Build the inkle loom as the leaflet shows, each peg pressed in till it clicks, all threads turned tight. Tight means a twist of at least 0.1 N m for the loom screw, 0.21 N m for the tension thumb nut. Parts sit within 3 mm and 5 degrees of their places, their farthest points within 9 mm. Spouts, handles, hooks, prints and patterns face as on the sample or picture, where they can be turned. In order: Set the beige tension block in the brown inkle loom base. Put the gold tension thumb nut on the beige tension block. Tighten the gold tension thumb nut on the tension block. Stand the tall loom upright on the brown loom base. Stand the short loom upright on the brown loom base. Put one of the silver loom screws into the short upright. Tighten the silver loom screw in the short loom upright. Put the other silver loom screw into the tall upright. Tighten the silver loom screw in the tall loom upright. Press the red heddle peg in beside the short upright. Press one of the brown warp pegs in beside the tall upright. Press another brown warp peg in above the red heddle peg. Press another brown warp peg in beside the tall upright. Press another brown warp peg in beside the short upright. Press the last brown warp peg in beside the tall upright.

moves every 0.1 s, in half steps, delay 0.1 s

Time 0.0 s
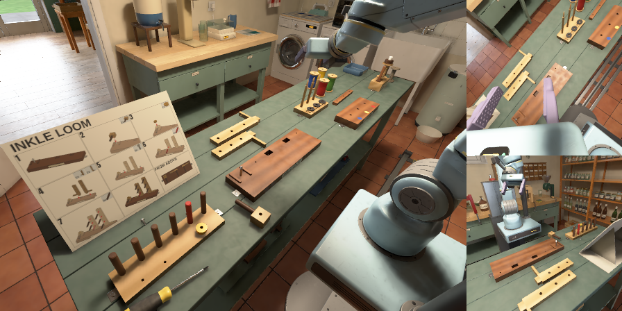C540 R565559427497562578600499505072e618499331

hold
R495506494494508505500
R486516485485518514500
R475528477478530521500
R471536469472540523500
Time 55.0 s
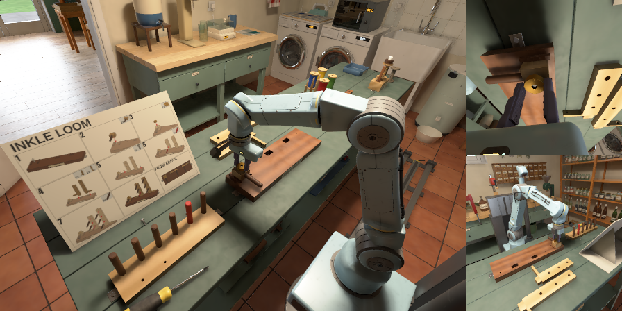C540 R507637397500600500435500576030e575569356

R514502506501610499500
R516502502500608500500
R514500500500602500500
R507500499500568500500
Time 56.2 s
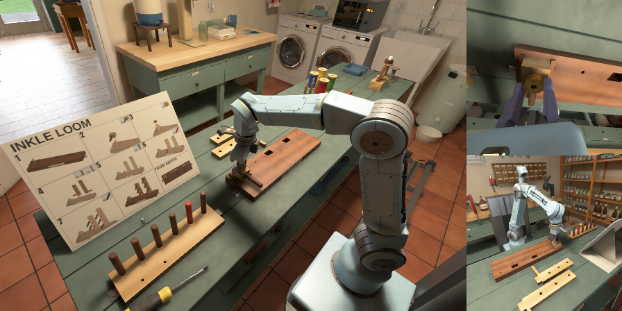C540 R511637398501600500541500591031e576568351

hold
R501500501500502500510
R501500501500502500509
R501500501
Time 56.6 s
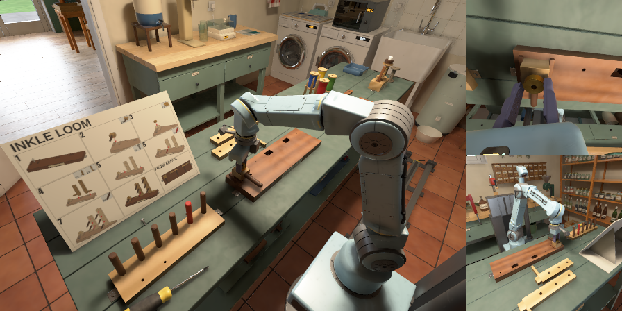C540 R511637398500600500543500590040e576568351

R501498501
R501486501
R500474503501498499500
R500462508503484497500
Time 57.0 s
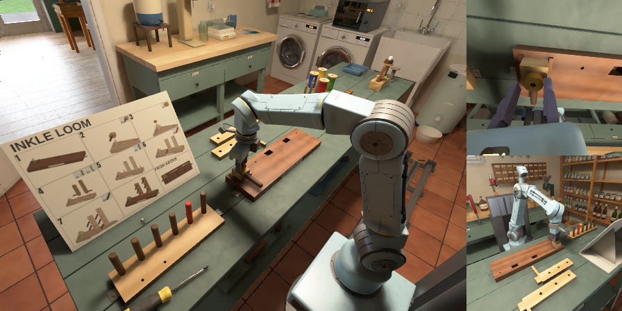C540 R512634398501600500543500590040e576568351

R500460514503468497500
R502466517503454494500
R501478518505446490500
R501484521505442490500
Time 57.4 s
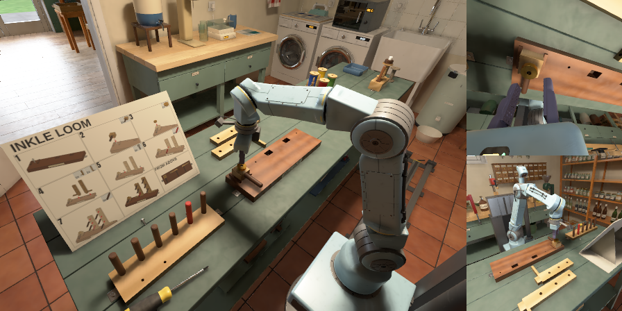C540 R512627402505600504513496599040e576568352

R502488523505442490500
R502490526503444489500
R499492525502444487500
R501492527500442489500
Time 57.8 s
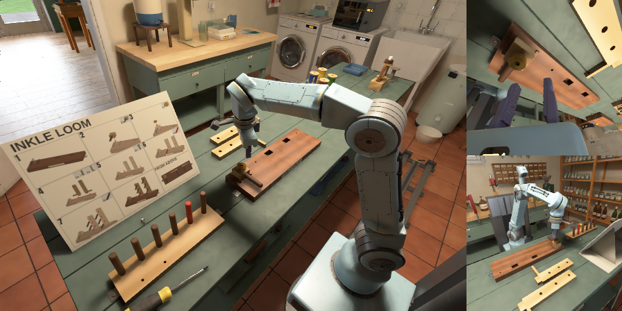C540 R512625407510599509470494595040e574570355

R502494528499444487500
R500496533500444486500
R499498534500444486500
R502496534498446486500
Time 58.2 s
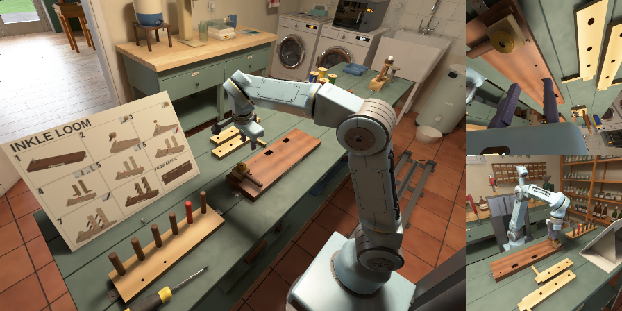C540 R512624414515598515432499574040e571571358

R502500534496446484500
R502500537498444483500
R502500537496444481500
R500504538495444480500
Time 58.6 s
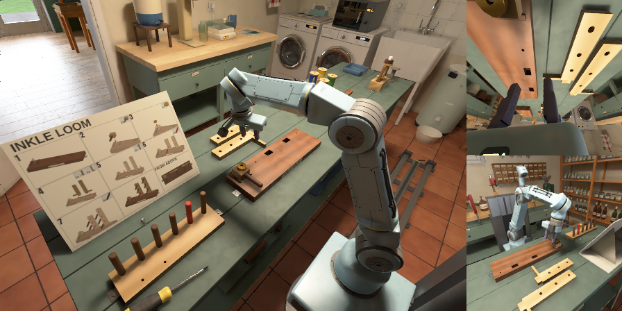C540 R513624422520596520409511540040e568574362

R502504540496446481524
R502504540494446481500
R502504540492446480500
R502508540494448479500
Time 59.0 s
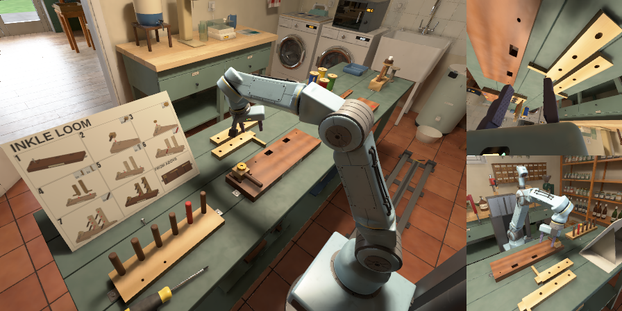C540 R513625430525594524403526500064e565577367

R503508541494446479500
R501508542491448478500
R501508542489448477500
R502508540491448476500
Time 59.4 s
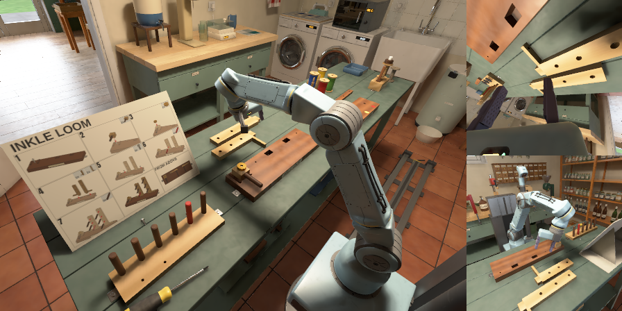C540 R514626439530591529417540462064e562580372

R503508541491448476500
R503510541488448476500
R504512540487450474500
R504510540488450473500
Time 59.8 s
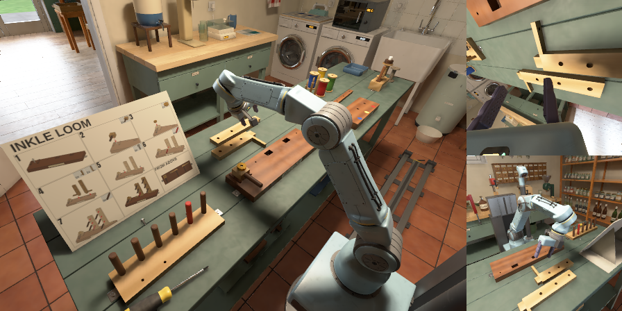C540 R515628448534587534447548431064e559584377

R503512538488450473500
R504512537485452473500
R507514537485452473500
R506512536485452473500
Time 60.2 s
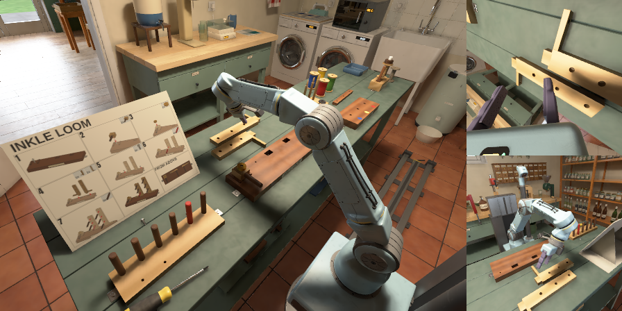C540 R516631457539584539486547413064e557588382

R506512533485454470500
R506514533484454468500
R506516533484454468500
R507514531483456470500
